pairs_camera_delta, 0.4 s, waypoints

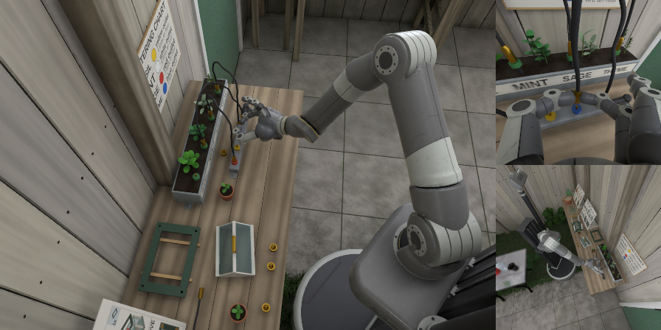R -32 -143 1307, -80 -9 60, 42 -79 45, 6, tips 0 -17 157, 30 95 177, 0 12 160, -30 97 176. Base. Camera 1150, -3 -50 -87

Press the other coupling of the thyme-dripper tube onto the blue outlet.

position x=+1 y=+12 z=+19 rotation rx=-0.1 ry=-0.3 rz=+0.4 grip=-6 thumb thumb_x=+0 thumb_y=+19 thumb_z=-12 index index_x=+0 index_y=+0 index_z=+0 middle middle_x=+0 middle_y=-30 middle_z=-22 ring ring_x=+0 ring_y=+0 ring_z=+0 | base forward=+0 left=+0 turn_left=+0.0
